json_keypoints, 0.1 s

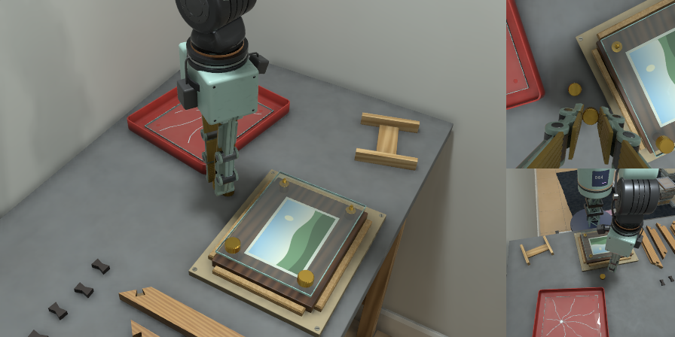R 871 -143 85, 0 0 -100, -82 57 0, 24. Camera 456 507 808, 35 -65 -68, -87 -49 2
{"arm": {"points": [871.3, -142.6, 204.5, 889.6, -155.2, 84.5, 853.0, -130.1, 84.5]}}

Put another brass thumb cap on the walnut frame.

{"arm": {"points": [858.8, -154.5, 218.5, 868.5, -157.1, 98.5, 849.2, -151.9, 98.5]}}
